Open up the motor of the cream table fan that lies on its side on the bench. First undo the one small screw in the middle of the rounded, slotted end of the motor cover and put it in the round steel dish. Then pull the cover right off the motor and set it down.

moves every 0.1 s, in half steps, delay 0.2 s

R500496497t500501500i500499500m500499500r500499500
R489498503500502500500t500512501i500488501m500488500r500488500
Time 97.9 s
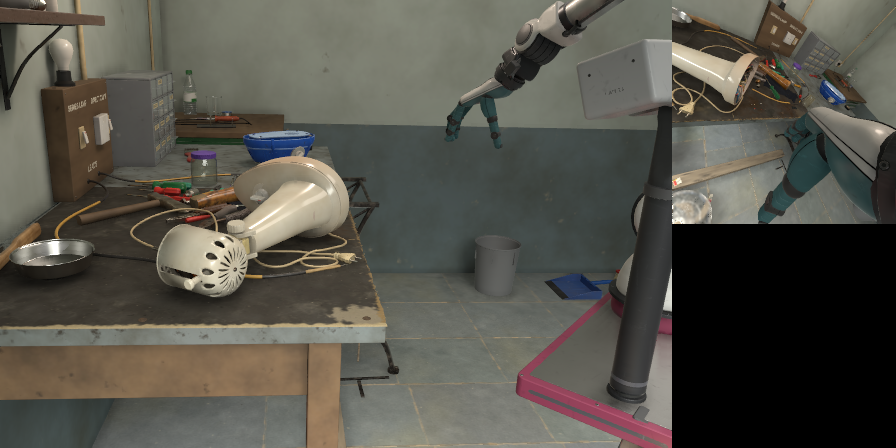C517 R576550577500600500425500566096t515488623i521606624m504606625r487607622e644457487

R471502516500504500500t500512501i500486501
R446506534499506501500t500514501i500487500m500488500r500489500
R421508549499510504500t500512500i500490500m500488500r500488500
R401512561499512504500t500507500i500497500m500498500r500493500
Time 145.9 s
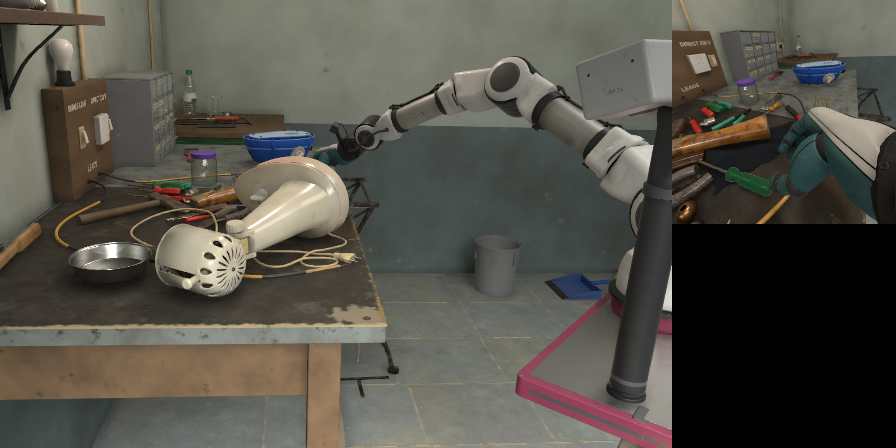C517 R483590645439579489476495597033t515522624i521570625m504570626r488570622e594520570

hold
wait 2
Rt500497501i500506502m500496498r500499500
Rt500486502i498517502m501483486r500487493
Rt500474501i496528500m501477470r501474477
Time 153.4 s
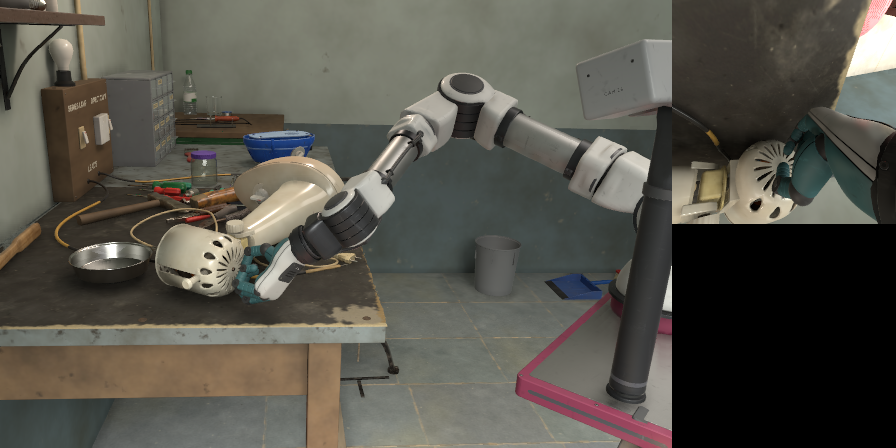C517 R458597496415507553481588456006t517532606i518562608m506543575r490540566e561528544

R493496504
R496498502
hold
hold
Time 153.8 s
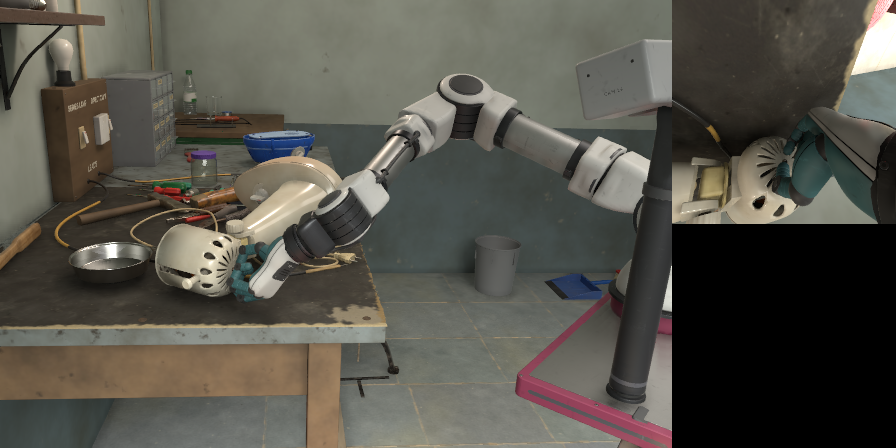C517 R456597497415507553481588456006t517532606i518562608m506543575r490540566e561528544

hold
hold
R500496500
hold
R499496501
hold
R501498499
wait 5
Rt500502501i500497500
Rt500505501i500495500
Rt500504500i500494500
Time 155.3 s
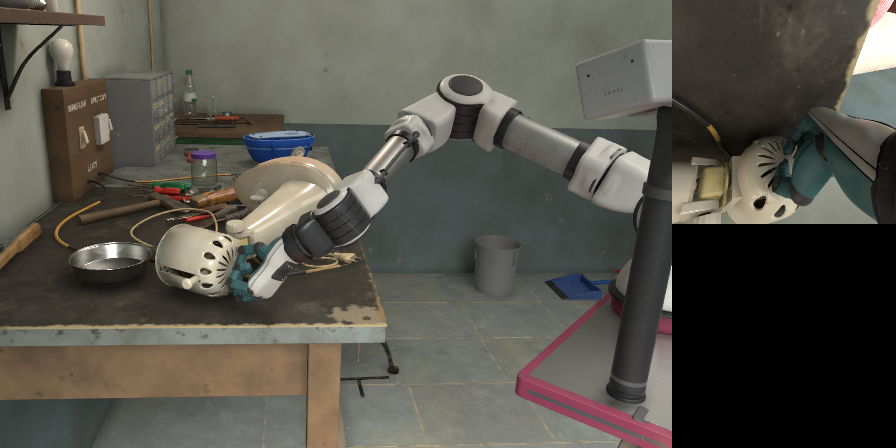C517 R456597497415507553481588456005t517532606i518562608m506543575r490540566e561528544

Rt500503500i501494500
Ri501494500
Rt500501500i500499499
Rt500498499i500498498
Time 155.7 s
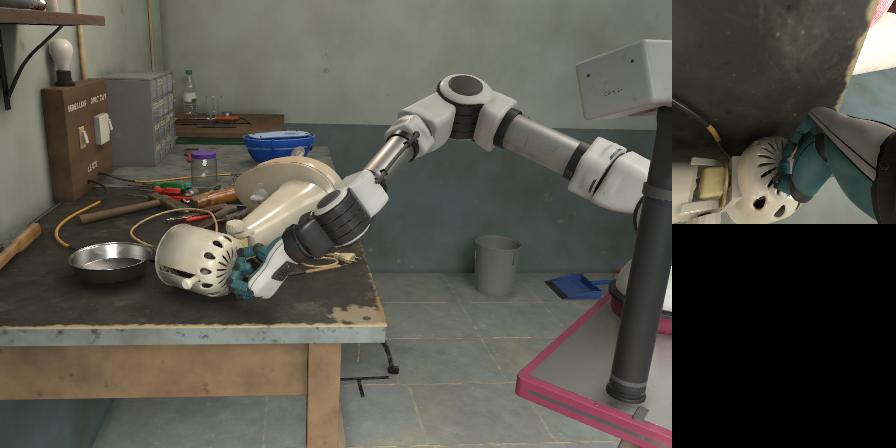C517 R456597497415508553481588456000t517537607i519555609m506543575r490540566e561528544

Rt501501498i501496497m500500498r500501499
Rt501503497i502493496m500500497r500500497
Rt500505497i501492496m500500497r500500497
Rt500502499i501494497m500500497r500500497
Rt500501500i500496498m500500497r500500497
Rm500500497r500500497
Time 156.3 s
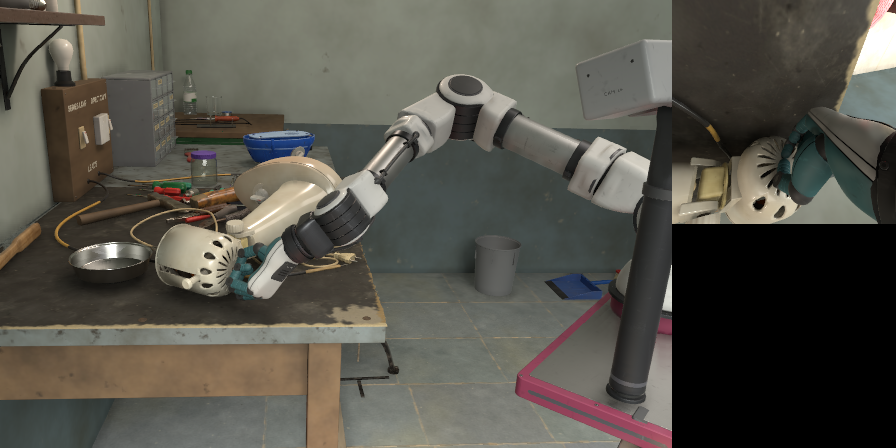C517 R456597497415507553481588456000t518537605i519555608m506543572r490540563e561529544

Rm500500497r500501498
Rt500500499
hold
hold
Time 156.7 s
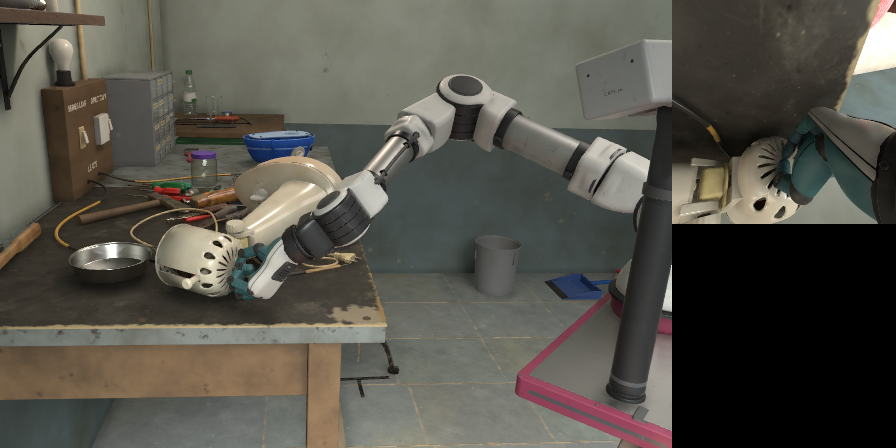C517 R456597497415507553481588456000t518537606i519555608m506544568r490541560e561529544

hold
R501494499
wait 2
R500494497517498491500
R500494494535494481500
R498494493546492475500
R500498494551492472500t499501500
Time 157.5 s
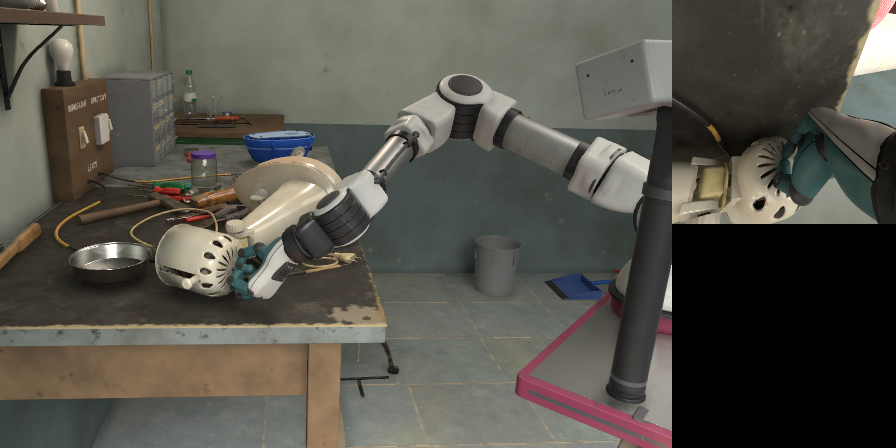C517 R456597497415507553483590460000t518536605i519555608m506544567r490541560e560527543

R501498499554496469500t500502500i501495497m500501498r500501499
R501498499558496464500r500501498e468490423
R503498500562494460500m500501497r500501498e468498426
R503498500565490457500t500502499i501495497r500501498e471502429
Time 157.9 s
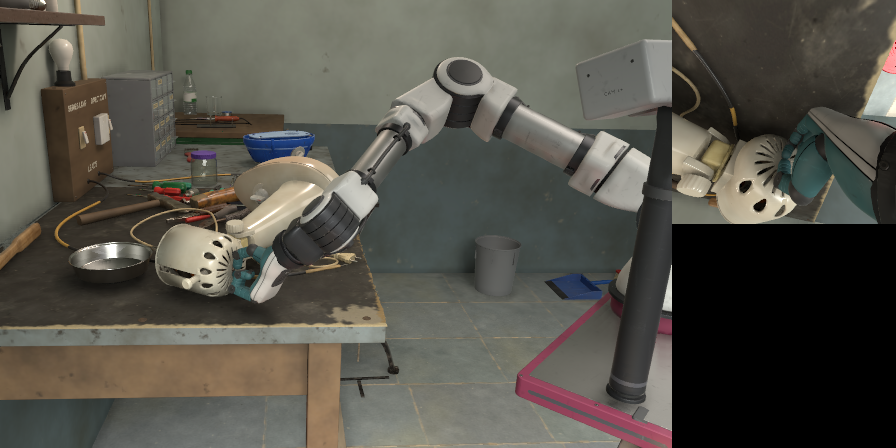C517 R456597496414505550503600495000t518537605i519554608m506544567r490541559e555520528

R503498500564484453500t500503499i501494497m500500498
R503498500562480449500i501494496
R503498500559480443500t500504498r500500499
R503498500556480440500i501493496
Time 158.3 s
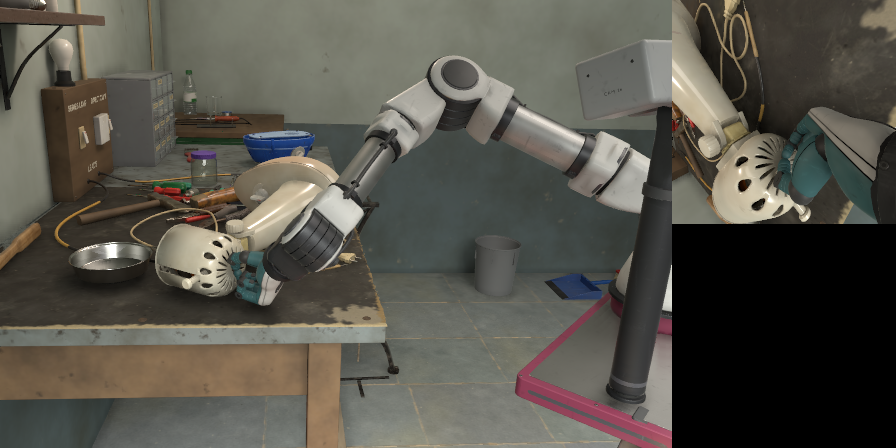C517 R456598496412509546529587540000t518537605i519554608m507545564r490543557e550520514

R503496500552484442500
R504496498551488443500t500502500i501493497e483518454
R503496497547494453500e482526455
R501496499530498474500t500502500
